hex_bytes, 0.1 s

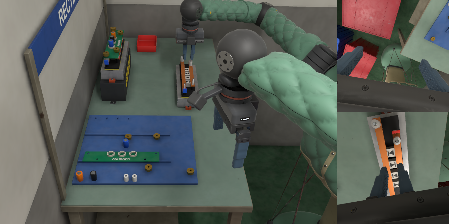R 98 732 1341, 0 100 1, 100 0 8, 19. L 134 508 560, 0 100 0, -21 0 98, 110. Base. Camera 876, 1 61 79, 100 -2 0

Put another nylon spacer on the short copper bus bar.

6C07687FB803802779D31800800800800800800000800800800
